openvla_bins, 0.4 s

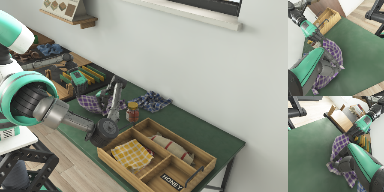R -223 68 1427, -4 85 53, -82 -33 46, 0, tips 15 39 125, 16 53 126, 7 45 63, -10 43 56, -22 41 51. L -382 -8 1534, -4 85 52, -69 -40 60, 0, tips 15 -37 125, 16 -52 126, 6 -45 63, -10 -43 56, -22 -42 51. Base. Camera 888, 5 -85 -52

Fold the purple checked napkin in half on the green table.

129 101 101 129 161 146 1 128 128 128 128 128 128 128 128 128 128 128 128 128 128 128 128 95 111 132 114 117 0 128 128 128 128 128 128 128 128 128 128 128 128 128 128 128 128 128 128
